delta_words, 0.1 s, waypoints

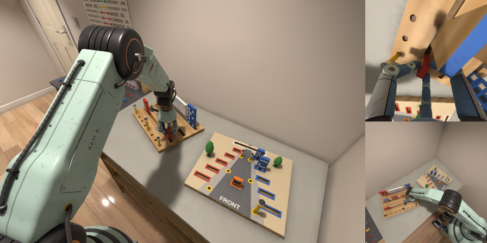R -88 612 604, 0 100 -1, 84 1 54, 24, tips 0 -23 147, 16 9 148, -16 10 148. Base. Camera 683, -2 67 74, 100 3 0

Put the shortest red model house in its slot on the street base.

R ccw 1 close 9t500500500i494497498m505497499 B500500500
